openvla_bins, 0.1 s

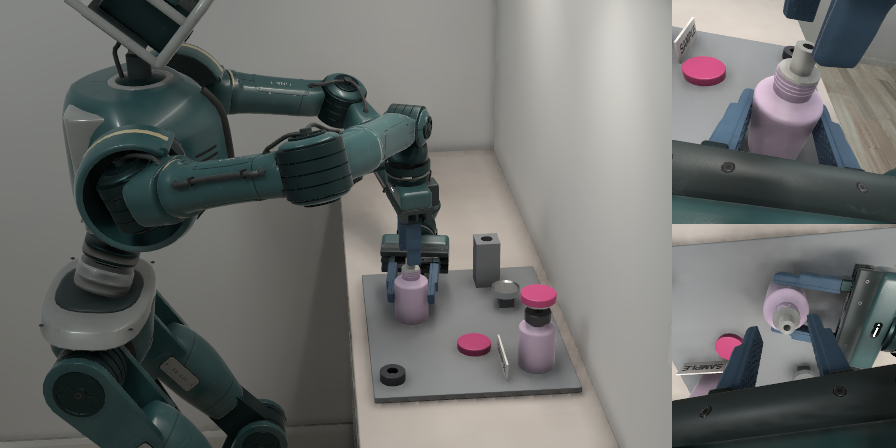R 116 41 1759, 5 90 43, -18 -41 89, 44. L 120 112 1792, -12 65 -75, -99 -2 14, 53. Base. Camera 928, -4 -90 -43

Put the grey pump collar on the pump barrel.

125 133 116 128 128 128 125 128 128 128 128 128 128 101 128 128 128
